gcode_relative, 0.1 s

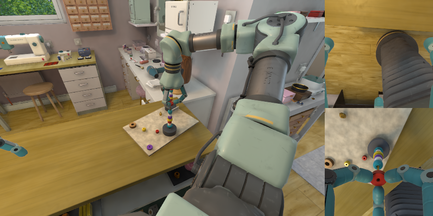R 330 -534 178, 0 0 -100, -91 42 0, 20, tips 0 -19 132, 16 9 132, -16 9 132. L 453 7 262, 0 0 -100, 0 -100 0, 142, tips 0 82 147, 71 -41 147, -71 -41 147. Head -57 36. Camera 73 -76 535, 44 -68 -59, -83 -55 0

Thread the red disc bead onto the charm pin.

T1 G91 G1 X0.1 Y-0.8 Z-2.9 A0.0 B0.0 C0.0 S5.8
T2 G91 G1 X-0.3 Y0.2 Z0.1
